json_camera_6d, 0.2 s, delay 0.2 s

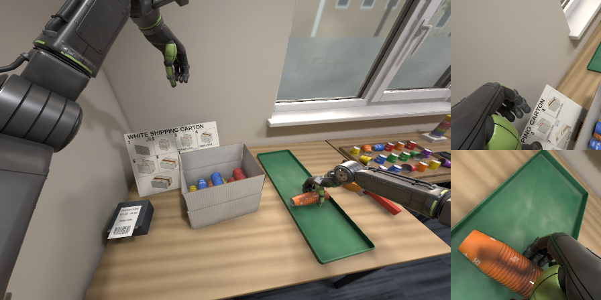R 394 215 680, 6 91 40, -22 -38 90, 65, tips 15 7 124, 21 87 125, 4 87 125, -12 88 122, -28 90 109. L -144 -216 464, -1 82 58, -28 55 -79, 46, tips 15 -16 124, 21 -77 125, 4 -77 125, -13 -78 122, -27 -80 109. Base. Head -5 38. Camera 619, 0 -79 -61
{"right": {"position": [0.394, 0.215, 0.680], "rotation": [-0.972, 0.149, -0.181, -0.225, -0.380, 0.897], "gripper": 0.065, "thumb": [0.015, 0.007, 0.124], "index": [0.021, 0.087, 0.125], "middle": [0.004, 0.087, 0.125], "ring": [-0.012, 0.088, 0.122], "little": [-0.028, 0.090, 0.109]}, "left": {"position": [-0.144, -0.216, 0.464], "rotation": [0.961, 0.166, -0.222, -0.277, 0.553, -0.786], "gripper": 0.046, "thumb": [0.015, -0.016, 0.124], "index": [0.021, -0.077, 0.125], "middle": [0.004, -0.077, 0.125], "ring": [-0.013, -0.078, 0.122], "little": [-0.027, -0.080, 0.109]}, "base": [0.000, 0.000, 0.000], "head": [-0.082, 0.659]}

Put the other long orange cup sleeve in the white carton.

{"right": {"position": [0.394, 0.215, 0.680], "rotation": [-0.972, 0.149, -0.180, -0.225, -0.381, 0.897], "gripper": 0.054, "thumb": [0.015, 0.013, 0.124], "index": [0.021, 0.081, 0.125], "middle": [0.004, 0.081, 0.125], "ring": [-0.012, 0.082, 0.122], "little": [-0.028, 0.084, 0.109]}, "left": {"position": [-0.143, -0.216, 0.464], "rotation": [0.961, 0.166, -0.222, -0.277, 0.553, -0.786], "gripper": 0.046, "thumb": [0.015, -0.016, 0.124], "index": [0.021, -0.078, 0.126], "middle": [0.004, -0.077, 0.126], "ring": [-0.013, -0.078, 0.122], "little": [-0.027, -0.080, 0.109]}, "base": [0.000, 0.000, 0.000], "head": [-0.083, 0.659]}
